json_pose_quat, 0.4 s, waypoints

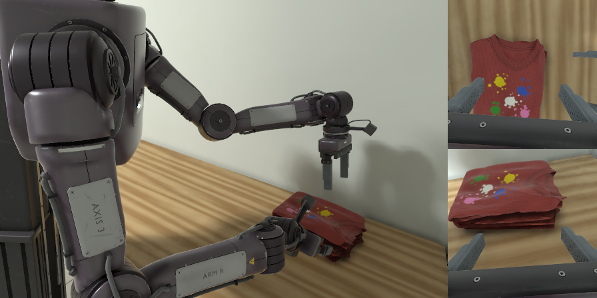R 569 17 79, 62 60 -50, 69 -72 -1, 110. L 663 115 207, 17 -19 -97, -72 -69 0, 109. Base. Camera 211 -650 581, 15 92 -37, 99 -11 12
{"right": {"position": [0.569, 0.017, 0.079], "rotation": [0.189, -0.804, -0.323, -0.462], "gripper": 0.110}, "left": {"position": [0.663, 0.115, 0.207], "rotation": [0.052, 0.912, -0.389, 0.116], "gripper": 0.109}, "base": [0.000, 0.000, 0.000]}

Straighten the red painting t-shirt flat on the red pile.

{"left": {"position": [0.652, 0.094, 0.171], "rotation": [0.042, 0.915, -0.390, 0.093]}}
